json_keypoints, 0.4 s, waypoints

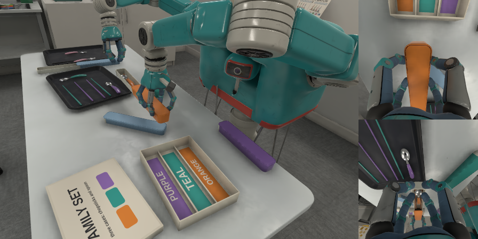R 408 -400 124, 0 35 -94, -71 66 25, 23, tips 0 -18 123, 19 0 123, 0 18 123, -18 0 123. L 406 -24 98, -1 0 -100, 71 70 -1, 57, tips 0 35 123, 35 0 122, 0 -35 122, -35 0 122. Base. Camera 663 496 455, -45 -68 -57, -85 52 6
{"right": {"points": [407.8, -441.7, 236.7, 422.7, -414.1, 118.9, 392.4, -386.0, 129.4], "thumb": [0.0, -18.3, 122.7], "index": [18.8, 0.0, 122.9], "middle": [0.0, 17.7, 123.2], "ring": [-18.4, 0.0, 123.1]}, "left": {"points": [407.8, -24.6, 218.2, 433.5, 2.6, 97.9, 379.1, -51.4, 98.5], "thumb": [0.0, 35.0, 122.6], "index": [35.3, 0.0, 122.1], "middle": [0.0, -35.1, 122.2], "ring": [-35.3, 0.0, 122.2]}, "base": [0.0, 0.0, 0.000]}

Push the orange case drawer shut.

{"right": {"points": [407.5, -491.2, 162.6, 418.8, -409.8, 73.7, 396.1, -394.8, 90.2], "thumb": [0.0, -13.1, 121.7], "index": [11.4, 0.0, 120.4], "middle": [0.0, 8.9, 120.8], "ring": [-9.9, 0.0, 120.7]}, "left": {"points": [407.8, -24.6, 218.4, 428.3, -2.8, 98.1, 384.4, -46.4, 98.6], "thumb": [0.0, 9.3, 112.7], "index": [-2.7, -3.0, 103.2], "middle": [2.0, 1.9, 103.7], "ring": [1.7, -3.0, 104.2]}}
